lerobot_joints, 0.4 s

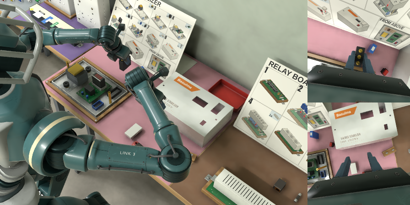R joints 86 60 -79 127 -110 87 66, 446 -221 172, 42 0 -91, 1 -100 0, 51. L joints 70 20 -70 84 -132 89 63, 587 84 90, 41 4 -91, 10 -99 0, 21. Torso joints 318. Base. Camera -221 -814 1214, 48 44 -76, 67 -74 0
{"right_j1.pos": 85.7, "right_j2.pos": 59.5, "right_j3.pos": -79.1, "right_j4.pos": 126.5, "right_j5.pos": -110.2, "right_j6.pos": 87.2, "right_j7.pos": 65.7, "right_grip.pos": 46, "left_j1.pos": 69.6, "left_j2.pos": 20.4, "left_j3.pos": -70.1, "left_j4.pos": 84.2, "left_j5.pos": -132.4, "left_j6.pos": 88.8, "left_j7.pos": 62.8, "left_grip.pos": 19, "t1.pos": 317.6, "forward.pos": 0.0, "left.pos": 0.0, "turn_left.pos": 0.0}

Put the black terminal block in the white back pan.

{"right_j1.pos": 85.7, "right_j2.pos": 59.6, "right_j3.pos": -79.1, "right_j4.pos": 126.6, "right_j5.pos": -110.2, "right_j6.pos": 87.2, "right_j7.pos": 65.7, "right_grip.pos": 46, "left_j1.pos": 71.8, "left_j2.pos": 21.6, "left_j3.pos": -68.4, "left_j4.pos": 95.5, "left_j5.pos": -129.3, "left_j6.pos": 96.9, "left_j7.pos": 67.4, "left_grip.pos": 0, "t1.pos": 317.6, "forward.pos": 0.0, "left.pos": 0.0, "turn_left.pos": 0.0}
